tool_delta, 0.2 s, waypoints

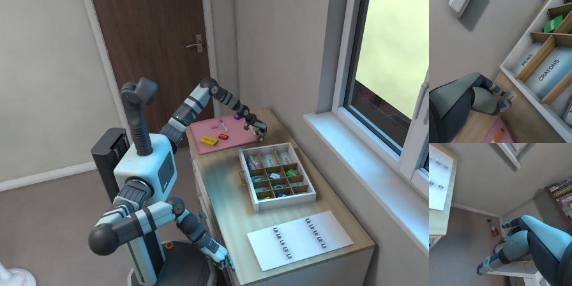R -71 1033 676, 1 100 0, 87 -1 -49, 61, tips 13 -11 103, 12 90 104, 5 37 62, -8 34 55. L 165 1166 1562, 0 100 1, -100 0 -9, 2, tips 13 -29 104, 14 -48 105, 5 -38 52, -9 -36 47. Base. Camera 2025, -5 60 79, 100 9 0

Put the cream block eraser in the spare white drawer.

R500500500500500500499t500500500i500500500m500500500r500501500 L552484499500501507498t501489496i501511496m500500500r500500500 B500500500
